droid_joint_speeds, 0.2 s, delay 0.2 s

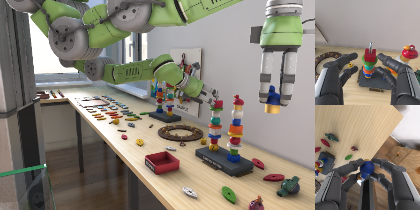R joints 26 45 55 11 123 144 -142, 602 -451 1108, 0 0 -100, -51 -86 0, 17, tips 18 -15 144, 18 18 145, -18 12 144, -18 -17 145. L joints -41 -5 67 38 96 93 -47, 619 0 1016, 76 42 -50, 48 -88 0, 45, tips 18 31 147, 18 -31 147, -18 -31 147, -18 31 147. Torso joints 756. Base. Camera 324 -881 1191, 11 97 -22, 99 -11 1

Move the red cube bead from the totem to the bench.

[0.01, -0.01, 0.01, 0.00, 0.00, 0.00, -0.01, 0.98, 0.000, 0.000, 0.000, 0.000, 0.000, 0.000, 0.000, 0.000, 0.000, 0.000, 0.000, 0.000, 0.12, 0.17, -0.15, -0.08, 0.09, -0.18, 0.05, 0.82, 0.000, -0.053, 0.000, 0.000, 0.047, 0.000, 0.000, 0.047, 0.000, 0.000, -0.047, 0.000, 0.000, 0.000, 0.000, 0.00]
